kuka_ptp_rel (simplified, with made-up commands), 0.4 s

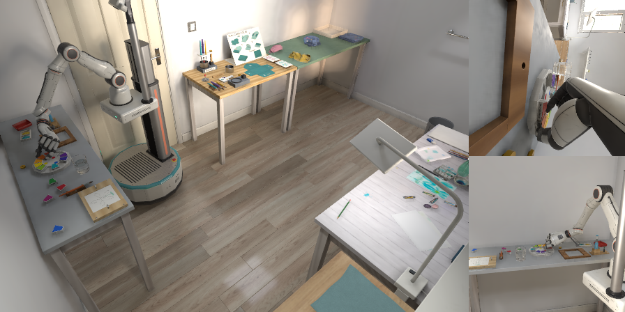R joints 2 37 105 -71 -64 -7, 724 181 36, 76 30 -57, -36 93 1, 26, tips 21 33 177, 21 96 178, 9 64 89, -15 61 80, -31 59 73. Torso joints 508. Base. Camera 1028 1972 1196, -58 -51 -64, -66 75 0

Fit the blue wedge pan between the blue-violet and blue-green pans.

PTP_REL {A1 0.09, A2 -1.57, A3 0.20, A4 -1.03, A5 -0.03, A6 1.68}
GRIP(45.8)
SET_thumb({thumb_x -0.1, thumb_y -13.3, thumb_z 0.0})
SET_index({index_x 0.0, index_y 16.0, index_z 0.0})
SET_middle({middle_x 0.0, middle_y -2.3, middle_z 10.9})
SET_ring({ring_x 0.9, ring_y -4.1, ring_z 7.5})
SET_little({little_x 0.3, little_y -3.2, little_z 6.8})
